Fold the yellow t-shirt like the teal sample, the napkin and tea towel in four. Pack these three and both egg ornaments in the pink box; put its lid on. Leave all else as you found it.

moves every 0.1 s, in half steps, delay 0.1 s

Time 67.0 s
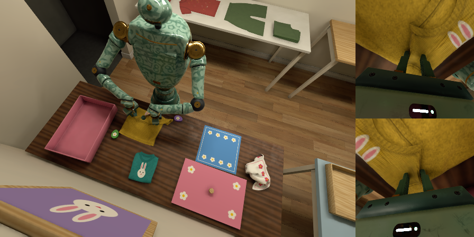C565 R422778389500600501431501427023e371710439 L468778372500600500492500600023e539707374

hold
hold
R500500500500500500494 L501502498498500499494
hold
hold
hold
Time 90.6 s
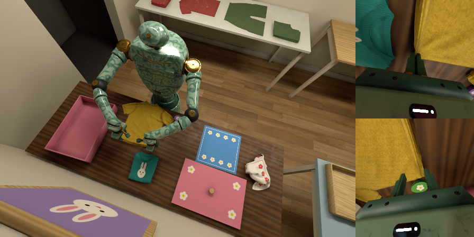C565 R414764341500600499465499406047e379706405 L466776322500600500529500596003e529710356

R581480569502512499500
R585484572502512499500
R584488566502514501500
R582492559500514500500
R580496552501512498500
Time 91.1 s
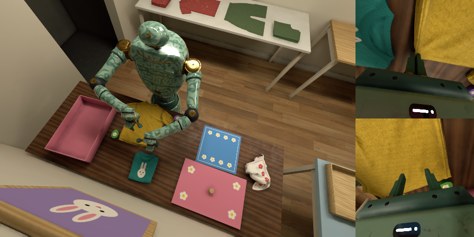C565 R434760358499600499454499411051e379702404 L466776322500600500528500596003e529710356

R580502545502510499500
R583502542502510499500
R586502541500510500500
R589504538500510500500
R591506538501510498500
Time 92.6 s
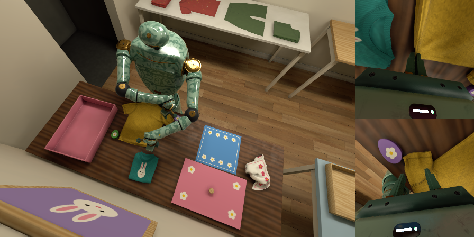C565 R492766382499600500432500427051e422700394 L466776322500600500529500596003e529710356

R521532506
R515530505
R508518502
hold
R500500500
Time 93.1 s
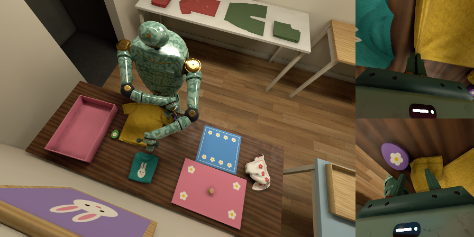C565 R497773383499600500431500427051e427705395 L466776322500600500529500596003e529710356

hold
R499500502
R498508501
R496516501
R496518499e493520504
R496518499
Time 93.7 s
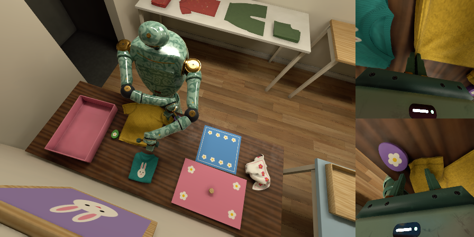C565 R496776383499600500431500427051e427706395 L466776322500600500528500596003e529710356

R494518498
R496518501
R498510499
hold
hold
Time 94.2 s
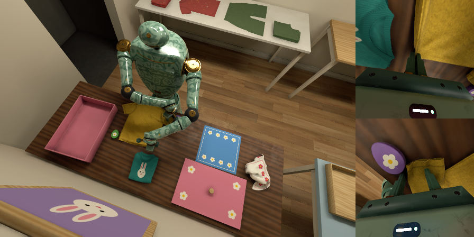C565 R496779383499600500431499427051e426710396 L466776322500600500528500596003e529710356

hold
R499504502501500498494
hold
hold
hold
R499504502500500500490
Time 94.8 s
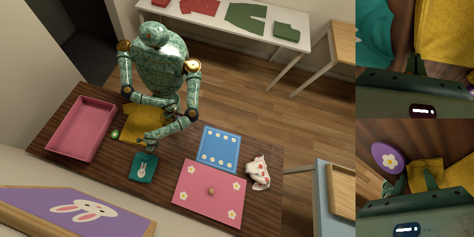C565 R495779382500600499431499427045e426710396 L466776322500600500529500596003e529710356

R499504502502500501490
R501504502502500499500
R501504502502502499493
hold
hold
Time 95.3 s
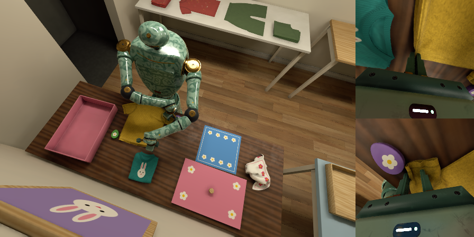C565 R495779382499600500431499428028e426710396 L466776322500600500529500596003e529710356

hold
R501504504501500498492
hold
R501504502501500498492
hold
R501504502502500501495
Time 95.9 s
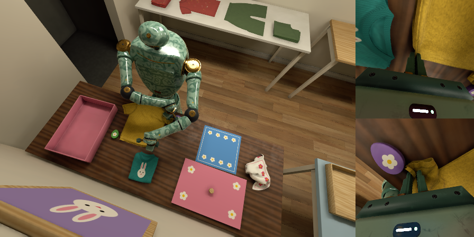C565 R495779382500600499431499428013e426710396 L466776322500600500529500596003e529710356

hold
R501504502502500501495
R501504502501500498500
hold
hold
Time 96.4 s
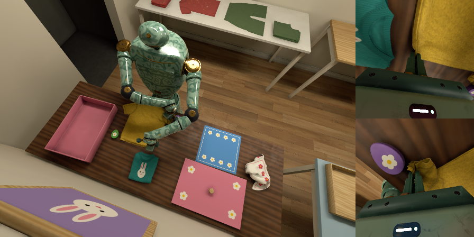C565 R495779382499600499431499428004e426710396 L466776322500600500529500596003e529710356

hold
hold
R493486496499492496500 L500494500499500498500
R483466488497486491500 L498488499498500493500
R476456484495484488500 L496484501499498491500
R474456488495484488500 L493486504499498491500
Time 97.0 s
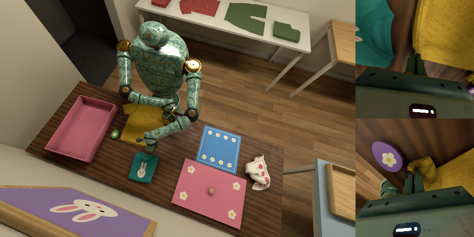C565 R494776381503600498435501424004e422709395 L466775322502600499529500596003e528709356

R475460492497482491500 L493486504498500493500
R473464498497482491500 L491486503496500493500
R472466502495482490500 L489488503497500491500
R469468505493482489500 L486486504497500491500
R466470508493482489500 L484486504497500491500
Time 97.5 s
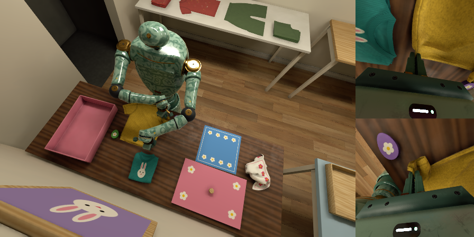C565 R486766379514599495448503415004e408705395 L463771323510599497528500596003e522707356

R464472510493482489500 L482488505499500491500
R459474511493482489500 L477488508499500491500
R460478513493484489500 L477488508497500491500
R474486509496490493500 L486492506
R493496504499496498500
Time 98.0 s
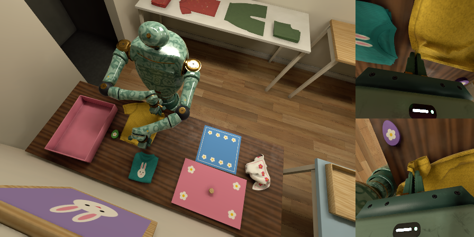C565 R476758382525596491462501407004e391705399 L458768324519598495528500596003e513704357

hold
hold
R499498502
hold
L500498500
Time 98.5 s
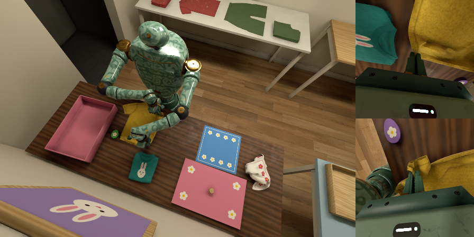C565 R475758382526596490464501407004e390706400 L457768324519598495528500596003e512704357

hold
hold
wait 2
R481500507497494497500 L491498503496500499500
R461500511494488492500 L479498506491500495500
R452498514491486489500e434530538 L472498508490500493500
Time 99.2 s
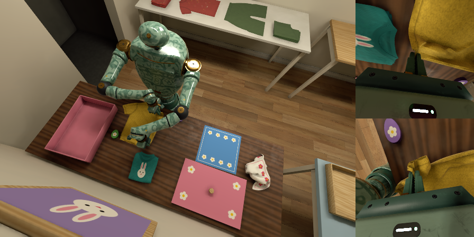C565 R474758382527596490465500406004e388706401 L457768324519598494528501596003e511704357

R452498514491486489500 L475496507488500492500
R457500512493488489500 L479496506489500495500
R457500512493488489500 L477498508489500495500
R457504512488486490500 L477502508492498493500
R454512513488484490500 L477504508492498491500
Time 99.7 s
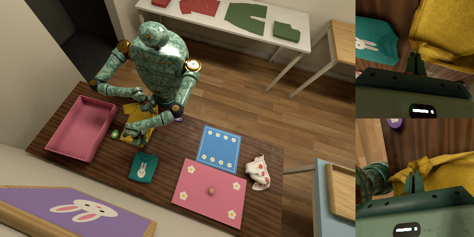C565 R462758386538591487477496403004e371713412 L450767326525596484528508596003e503703360

R457520512488484490500 L477508506494500492500
R461526511486484490500 L479512506494500492500
R465530510486484490500 L482514505494498492500
R470530508486484491500 L484514505492498491500
R475534507484484491500 L486516504492500491500
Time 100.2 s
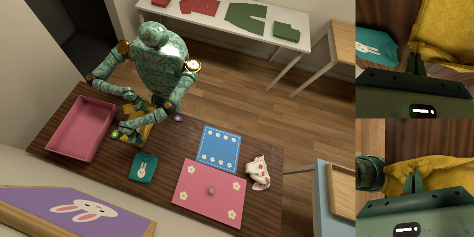C565 R451763389549585483490486402004e358720429 L445770328533592480528511595003e492705366

R479538506483484488500 L489518503492500491500
R484542505483484488500 L491520503495498490500
R486544504484484491500 L493520504494498492500
R493528504489490495500 L498512501495500494500
R498510501
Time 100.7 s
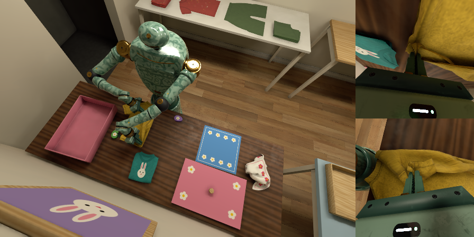C565 R445774390560577479502472404004e354727444 L442775329541588475527514595003e482709374

hold
hold
hold
hold
R504498501
hold
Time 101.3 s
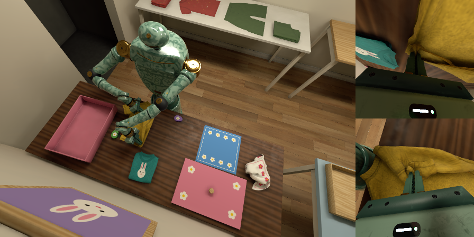C565 R445775390561576478503470405004e353728445 L442776329542587474528515595003e481710375

hold
hold
R512478502506504502500 L502484501501500502500
R524458503511510505500 L506468500503500505500
R531452501512512510500 L511462499504500507500
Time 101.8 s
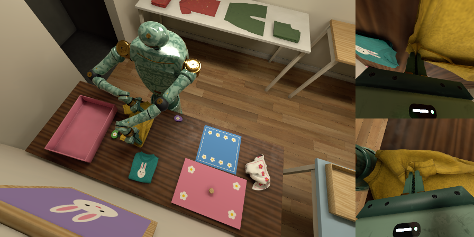C565 R447772390559578479501473404004e354727443 L442774328541588475528514595003e482709374

R534456500512510510500 L513466500504500507500
R534464498510510507500 L513474498505500506500
R536468498513512506500 L514478496505502506500
R539476497512514508500 L518486497506502508500
R541482496514516509500 L520492498506500508500e536486480
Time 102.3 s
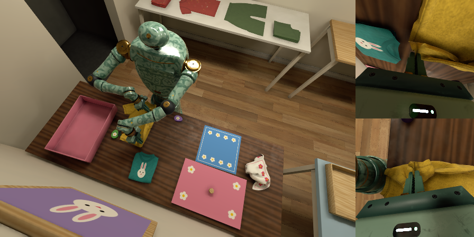C565 R455763390552583481494482402004e360723429 L445767328536591477528513595003e492704366

R544490494514518510500 L525498495506500508500
R544492494514520510500 L527500494508502509500
R548494494514520510500 L531502493510500509500
R550494492515522511500 L531500493510500509500
R549496492515522511500 L531500493509502511500
